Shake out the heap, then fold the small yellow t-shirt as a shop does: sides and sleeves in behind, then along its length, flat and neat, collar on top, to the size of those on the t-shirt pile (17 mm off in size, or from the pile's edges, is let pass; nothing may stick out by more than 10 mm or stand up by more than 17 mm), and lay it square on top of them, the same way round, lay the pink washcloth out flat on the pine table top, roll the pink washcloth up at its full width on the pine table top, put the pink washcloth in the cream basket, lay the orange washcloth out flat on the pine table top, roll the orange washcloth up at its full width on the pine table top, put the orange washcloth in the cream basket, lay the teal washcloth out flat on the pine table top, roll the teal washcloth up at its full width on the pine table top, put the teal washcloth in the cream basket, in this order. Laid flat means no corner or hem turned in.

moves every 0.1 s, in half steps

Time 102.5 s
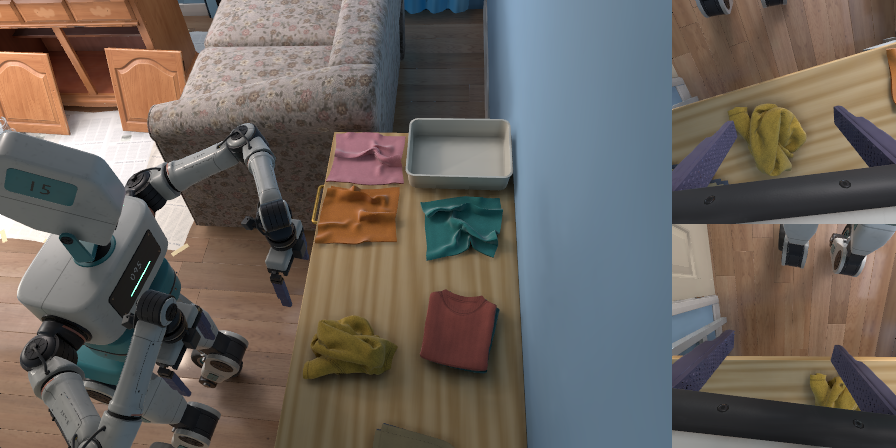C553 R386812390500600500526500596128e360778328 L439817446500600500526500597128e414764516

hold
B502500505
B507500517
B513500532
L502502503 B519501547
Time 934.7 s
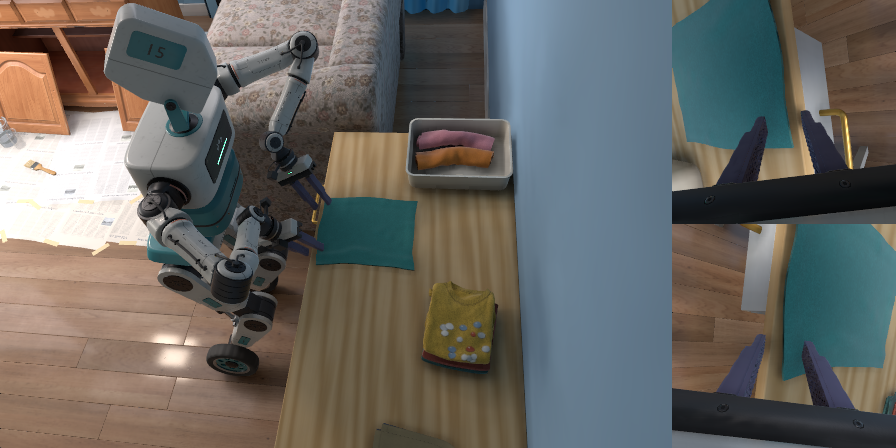C553 R441873507554583515584447488049e408786428 L447872549548583471416553511045e443778627

R502520499e494534495 L502522499e501542504
R503520500e495528496 L503520500e499532508
R503516500 L504516499e497528507
R503512500 L503512498e499524508
hold
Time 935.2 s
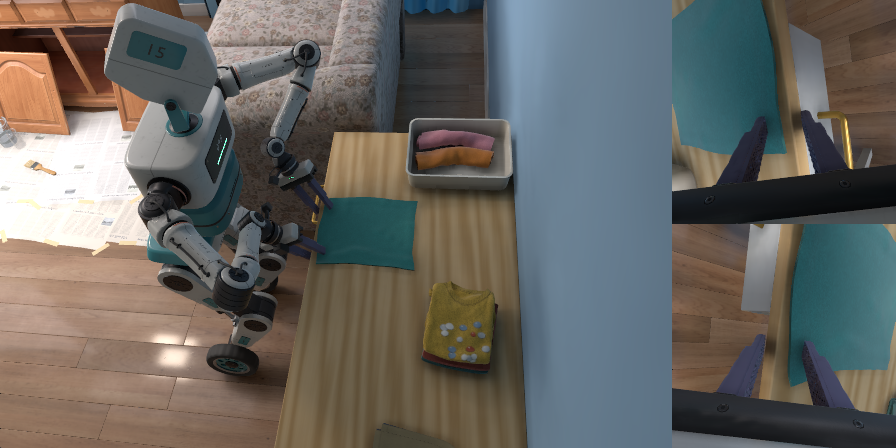C553 R442877507556582515583445489049e408792428 L447877549549582471417554511045e443787629

hold
hold
R500502500
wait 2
R497500500501500502487 L498502501500500500488
R496500501 L497500502
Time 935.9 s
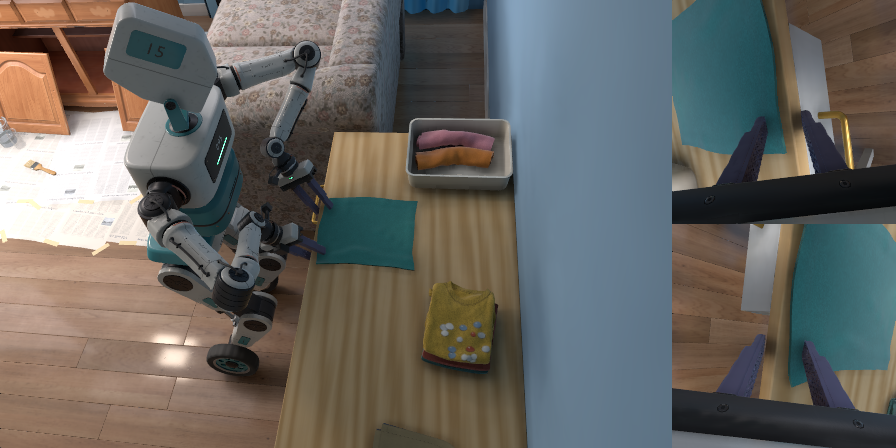C553 R442877507556581516583445488049e407792427 L447877549550581471417555511045e443787629

R493498500 L494500502500498503500
R493500500498498501500 L494500502
hold
L498504501
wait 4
R496502501500502503486 L497502502501500502487
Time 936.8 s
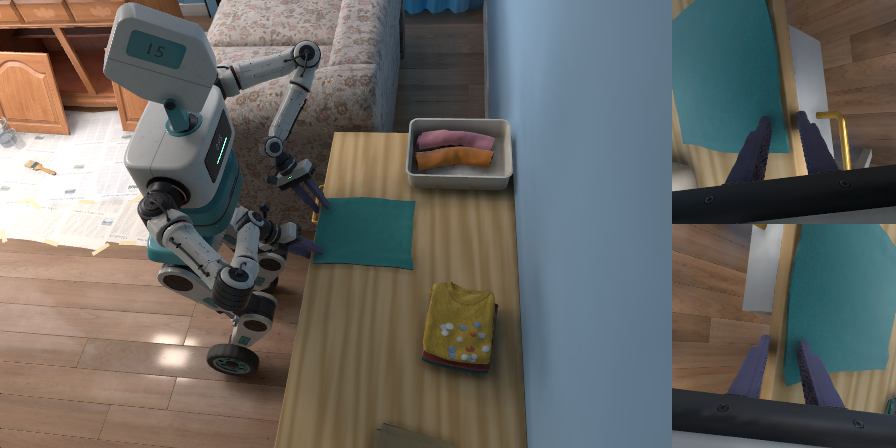C553 R441876507556581515583445489037e407792427 L446876549550581471417555511034e443787629

R494500502 L494502502
R491498501 L491502501
R491500501502500503500 L491500501
R496504501 L496500501500502503500
R497504500500500503500
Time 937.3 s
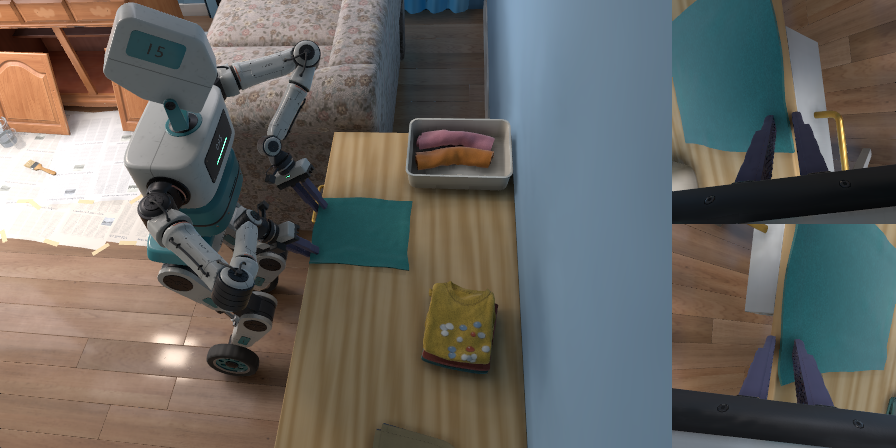C553 R439875507555582516583446488023e407792427 L445875549550581470417555511022e442787629

hold
hold
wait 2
R496502501501500502487 L496504501501500502488
R493502500 L493504500
R493500500 L491502501
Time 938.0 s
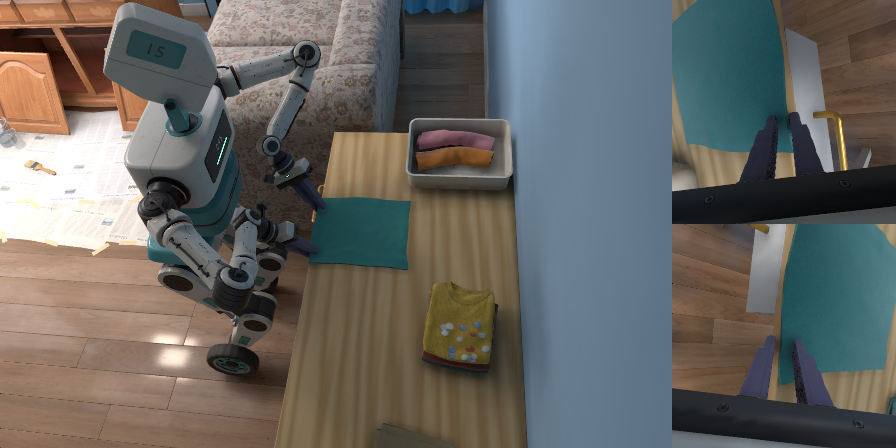C553 R439875507555582516583446488023e407792427 L444875549550581470417555511014e442787629

R493500500 L493502500502498503500
L496506501502498503497
R496506498500500503497
hold
R497506500 L498508501
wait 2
R497506500500500503503 L498508501500500503504
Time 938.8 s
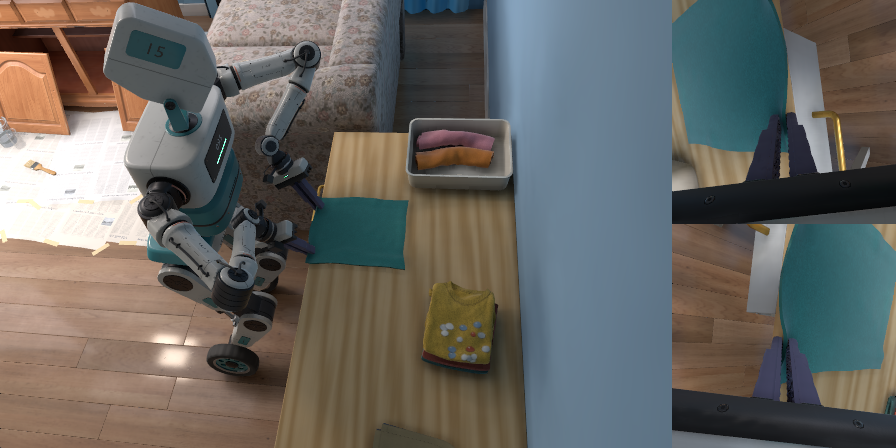C553 R438874507556582516583446488007e407792427 L444874549550582471417555511010e443787628

hold
hold
R502500499500500500500 L500500500500500500500
L503498500500500500496
hold
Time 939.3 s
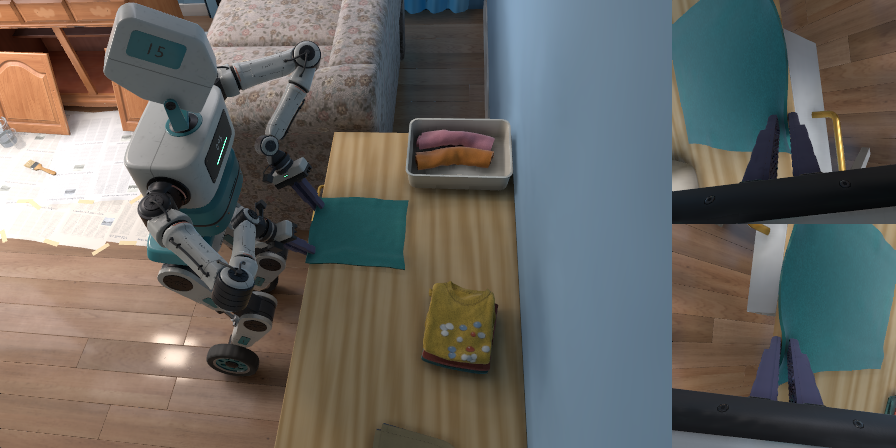C553 R438874507556582515583446489010e407792427 L444874550550582471417555511014e443787629

hold
L502500499500500500507
R500500500500500500497 L502500499500500500506
R498498501 L497500500500500500506
R497498502 L497498500
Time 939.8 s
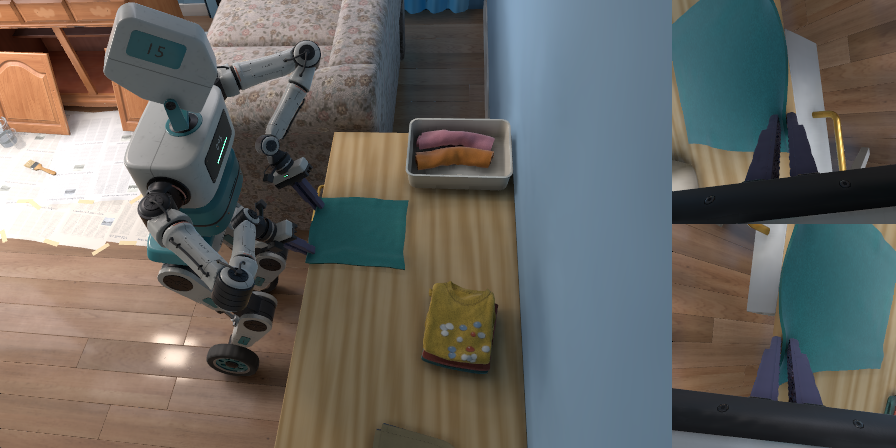C553 R438874507556582515583446489006e407792427 L444874549550582471417555511010e443787629

R496496501500500500497 L496496501
L497496500500500500506
R497500500
L500500500500500500506
hold
R500502500500500500506 L498502501500500500506
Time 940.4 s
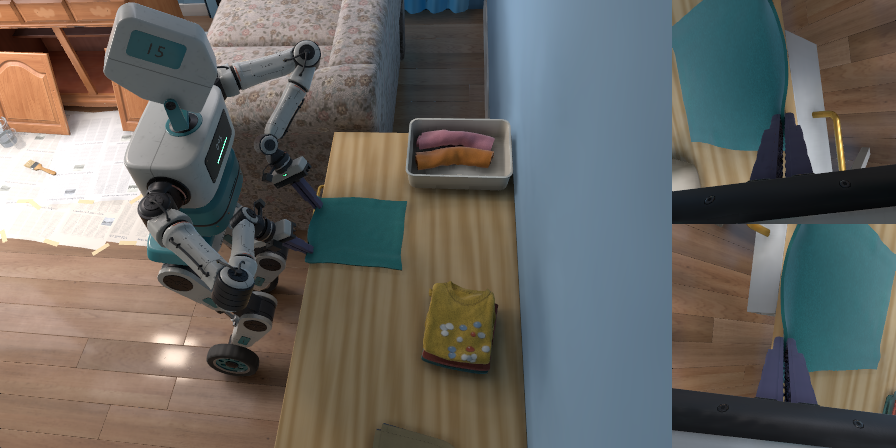C553 R437873507556582515583445489003e407791427 L443873549550581471417555511004e443787629

hold
hold
hold
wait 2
R500498500500500507492 L498500501501502509492
R497494500502500513500 L498496501502502516500
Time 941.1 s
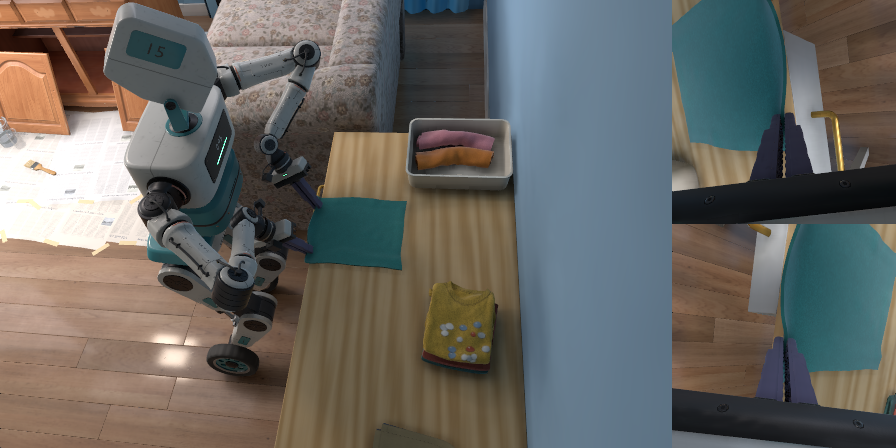C553 R437873507554583515584447489004e407791427 L443873550549582471416553511004e442786629

R497492500503500522500 L498492501502502523500
R497490500504498527500 L498490501503502528500
R499490498505498531500 L498490501502500530500
R502490499507500534500e489454495 L500488500502500533500e487454512
R502490499508500536500e493458500 L503490500503500535500
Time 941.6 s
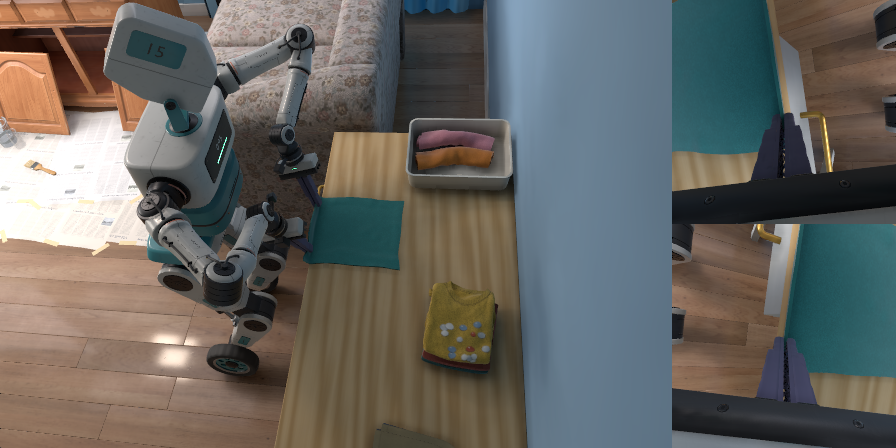C553 R437871507532593520595470487003e404780425 L442871550525593472405530513003e439775635

R503490498508500536500 L506490501501500536500
R506492498507500534500 L507492500501500536500
R509492499507500534500 L507492500501500536500
R509494499508500536500 L507494500501500536500
R509496499508500536500 L510496500501500536500
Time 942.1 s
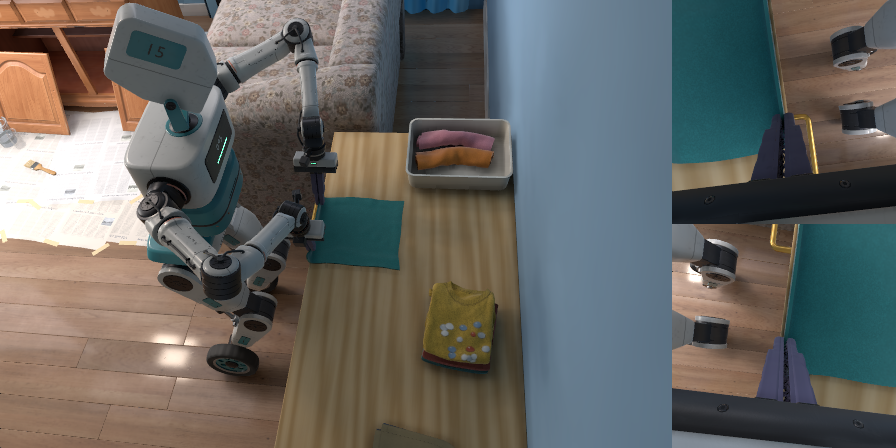C553 R439868507504596527599500486003e405777426 L445868550497596473401500513003e438773636

R509498499507500534500 L509498499501500536500
R509498499507500534500 L507498500501500536500
R506500498507500534500 L507500500501500536500
R506500498507502534500 L507500500503500535500e515528470
R506500498507502534500 L507500500503500535500
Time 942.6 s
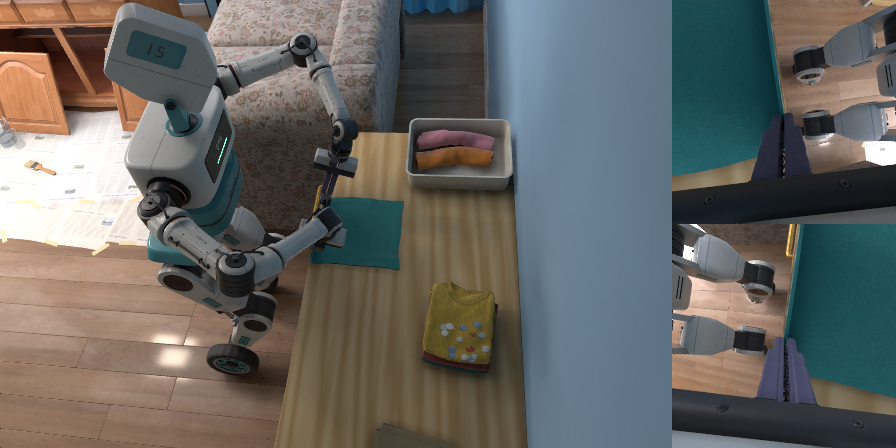C553 R441868507470589535592536487003e412784432 L447868549461589474408464513003e442782630

R506500498507502534500 L507500500503498535500
R506500498507502534500 L506500501503498535500
R509500499507502534500 L507500500502498533500
R512502496505500531500 L512500499502498530500
R515502497504500527500 L516500498503498528500
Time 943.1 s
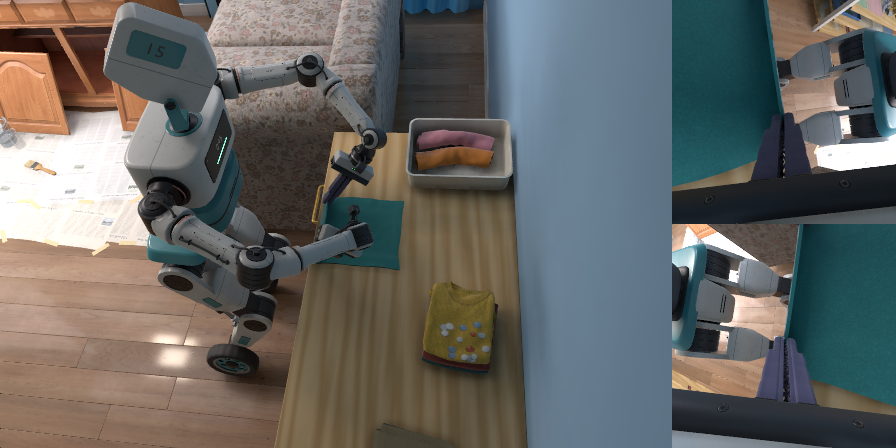C553 R444867506444572542576564490003e420793443 L449867549436572475424436510003e445793618

R520502498502502516500 L520502498502500516500
R524502495 L523504498
R524504495499500496500 L523506498500500497500
R522508497500500493500 L522508499500500493500
R515510497499500491500 L516508498499500491500
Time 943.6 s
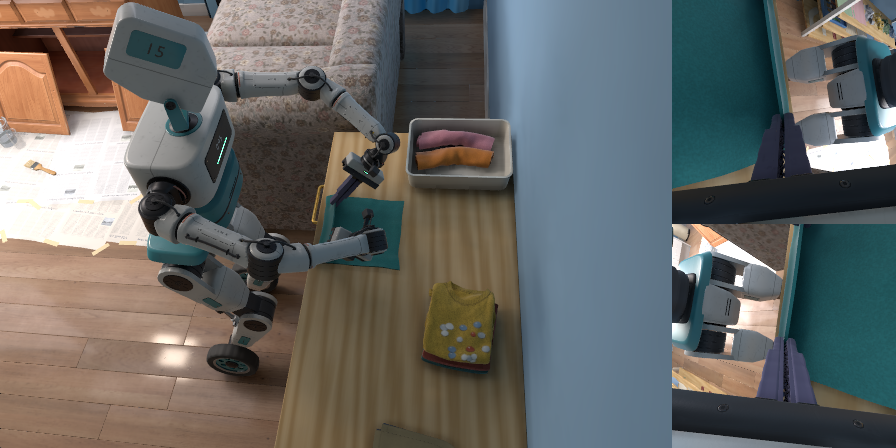C553 R449868506441568543572568490003e423797450 L455868548431568475428431510003e446797610

R510508497497500492500 L512508499499500491500
R506504498498500494500
L503502500500500497500
hold
hold
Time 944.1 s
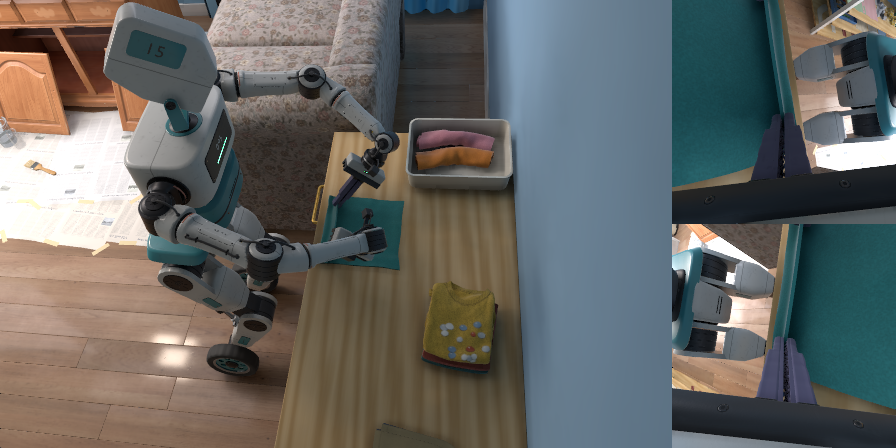C553 R451870505444572542576565490003e423796449 L457870548435572475424435511003e446796611

R503500498499500498514 L503500500500500500515
R506502498499500498510 L506500501500498497510
R506502498499500498500 L506500501
R504500499499498498500 L505500504499500498500
L503500500499500498500
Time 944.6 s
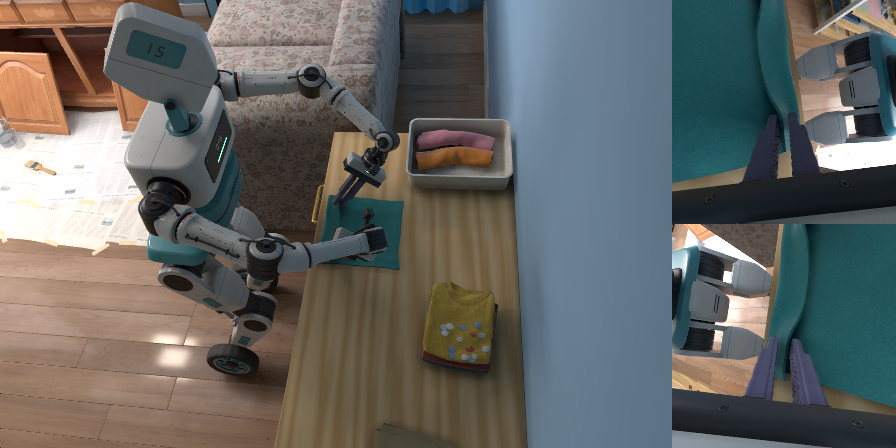C553 R452870505445573541577563490015e423796450 L458870548436573474423437510013e446796611

R500500500499500498500
R500500500
hold
hold
hold
R507498500502500496500e504490502 L508498497499500496500
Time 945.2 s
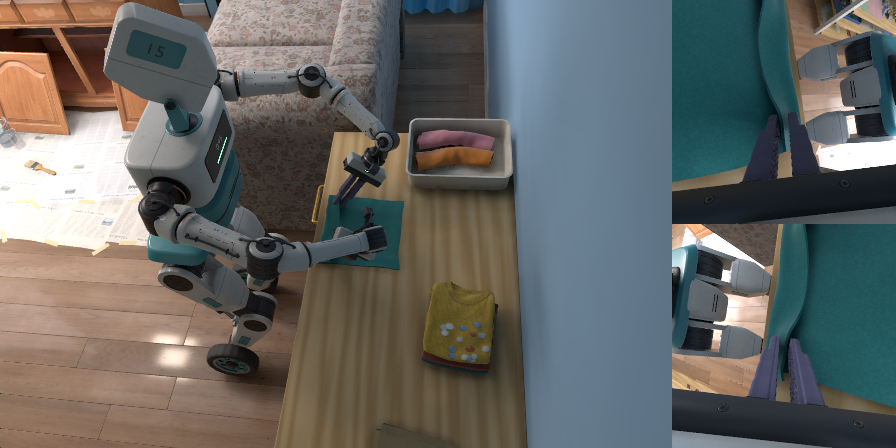C553 R452870505446573541577563489013e423796450 L458870548437573474423437510013e446796611

R516496498501500492500e502488499 L515496497500500493500
R519494499500500490500e500490497 L519494496499500491500
R516496498500500493500 L518494497499500491500
R510498497499500496500 L510496497
R504498499
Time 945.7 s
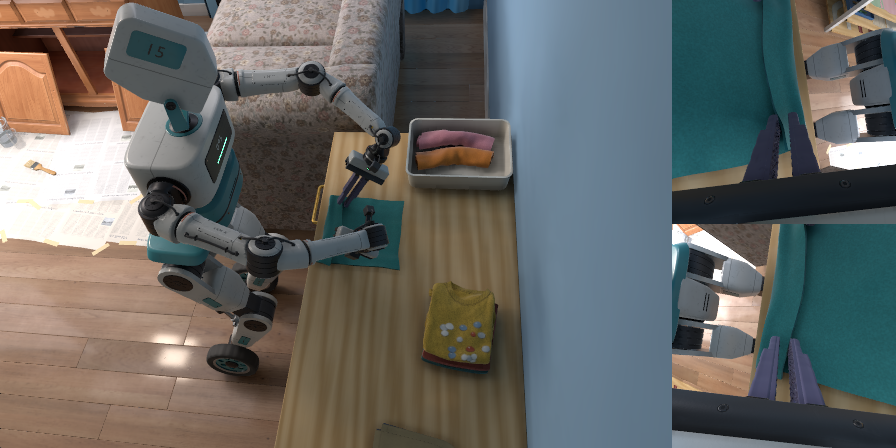C553 R456869505451577541581558490013e423793450 L462868547442577473419442510013e446794611

hold
hold
hold
R500500500499500498520 L500500500499502498520
R500494500498500494500 L500494500500502493500
R498488501496500488500 L498488501501500487500
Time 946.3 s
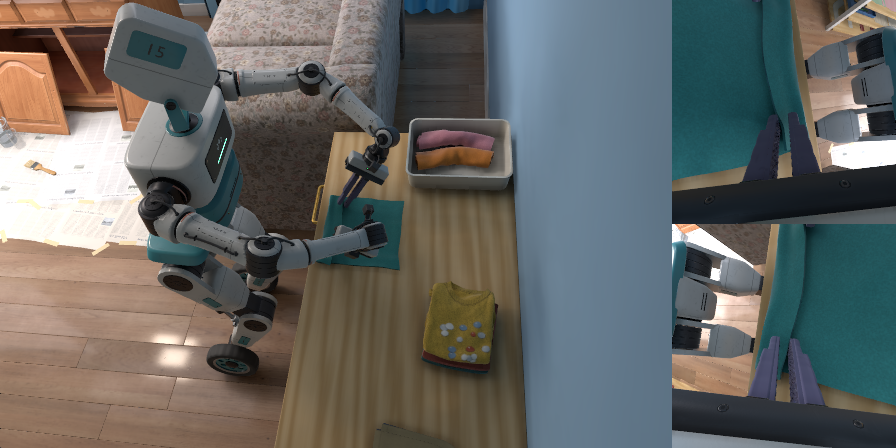C553 R456868505452578541582556489013e423792449 L462868547443578474418444511013e446793612

R496482501494498482500 L497482502502502482500e496458535
R494478499493498476500 L495478503501502474500e493446539
R493482500491498470500 L494482502501502470500
R491488501490498468500 L491488501501502467500
R490494503490498468500 L488496501502502464500
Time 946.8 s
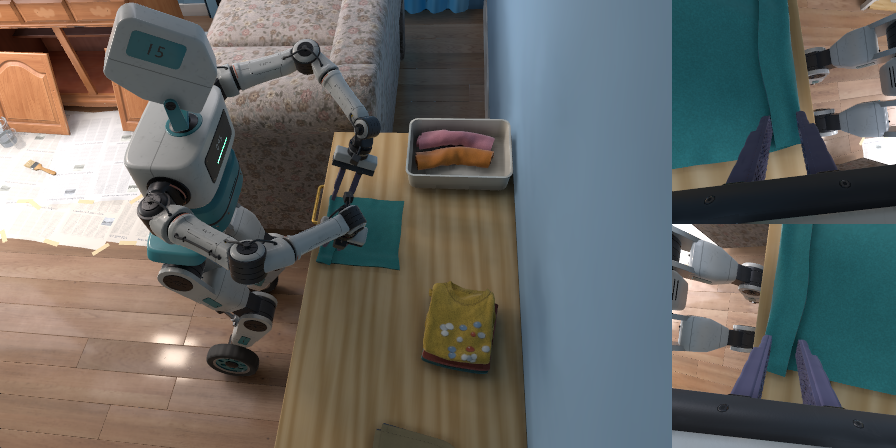C553 R455864505472590533593533487033e417781438 L461864548464590475407466512033e444780623

R488500501491500467500 L488500501502502464500
R487502502490500465500 L487502502500500466500
R485502503490500465500 L485502503500500466500
R482502503491500467500 L482502503500500466500
R481502501491500467500e480466490 L482500503500500466500
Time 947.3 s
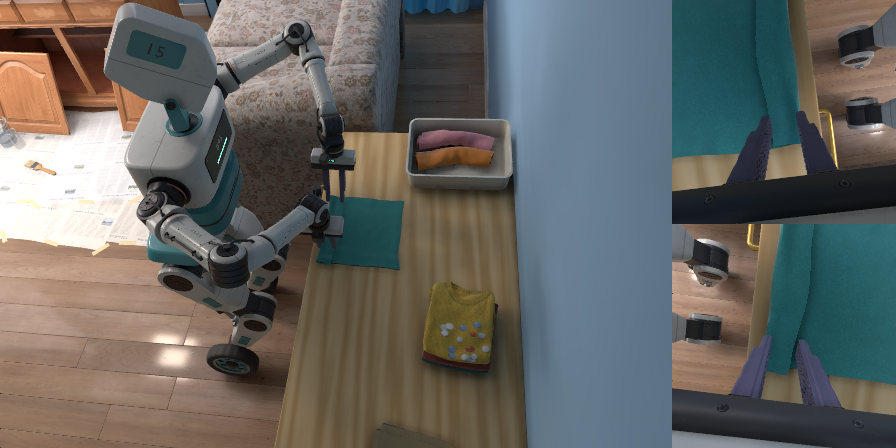C553 R451864505504597524599500485033e409773431 L457864548497597476401500513033e439769631

R481500501491498470500 L482500503501500467500
R482498503491498474500 L482500503500500473500
R487500502493500480500 L487500502500500480500
R491500501497500485500 L491500501501500484500e499484491
R496500501 Le500488493
